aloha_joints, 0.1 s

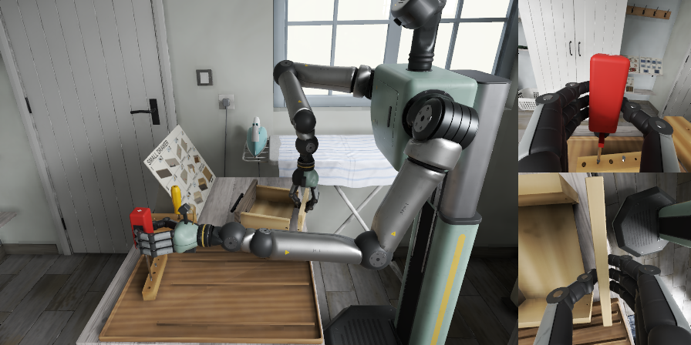R joints 97 21 -116 128 -67 -9 26, 350 -81 79, 0 0 -100, -98 21 0, 8, tips 0 -15 145, 23 11 146, 0 11 146, -23 11 146. L joints 19 8 -3 82 -4 -10 100, 804 259 196, 100 -7 1, -7 -100 1, 35, tips 0 28 144, 23 -25 146, 0 -25 146, -23 -26 147. Torso joints 757. Base. Camera 483 1022 725, 2 -91 -42, -100 -2 -2
[0.331, 0.147, -0.047, 1.439, -0.071, -0.173, 1.748, 0.28, 0.000, 0.028, 0.144, 0.023, -0.025, 0.146, 0.000, -0.025, 0.146, -0.023, -0.026, 0.147, 1.699, 0.368, -2.019, 2.234, -1.176, -0.151, 0.453, 0.07, 0.000, -0.015, 0.145, 0.023, 0.011, 0.146, 0.000, 0.011, 0.146, -0.023, 0.011, 0.146, 0.757, 0.000, 0.000, 0.000]

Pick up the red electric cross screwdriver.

[0.330, 0.147, -0.047, 1.432, -0.072, -0.172, 1.748, 0.16, 0.000, -0.007, 0.129, 0.023, -0.005, 0.138, 0.000, -0.004, 0.139, -0.023, -0.004, 0.140, 1.700, 0.368, -2.018, 2.233, -1.176, -0.149, 0.453, 0.00, 0.000, 0.015, 0.128, 0.023, -0.007, 0.137, 0.000, -0.011, 0.135, -0.023, -0.007, 0.137, 0.757, 0.000, 0.000, 0.000]
